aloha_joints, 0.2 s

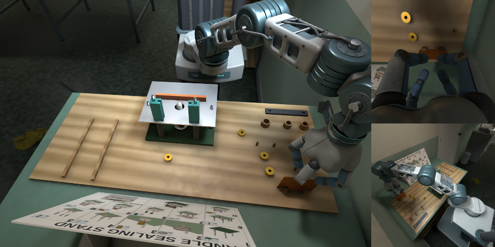R joints -21 -6 48 47 -2 85 -13, 666 294 982, 0 0 -100, 75 66 0, 35, tips 0 -27 157, 27 0 157, 0 27 157, -27 0 157. Torso joints 573. Base. Camera 927 31 1500, -61 -9 -78, -7 100 -6
[-0.363, -0.112, 0.841, 0.816, -0.032, 1.483, -0.219, 0.22, 0.000, -0.027, 0.157, 0.027, 0.000, 0.157, 0.000, 0.027, 0.157, -0.027, 0.000, 0.157, 0.573, 0.000, 0.000, 0.000]

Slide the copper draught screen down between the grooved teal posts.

[-0.354, -0.125, 0.836, 0.881, -0.019, 1.423, -0.227, 0.22, 0.000, -0.027, 0.157, 0.027, 0.000, 0.157, 0.000, 0.027, 0.157, -0.027, 0.000, 0.157, 0.573, 0.000, 0.000, 0.000]
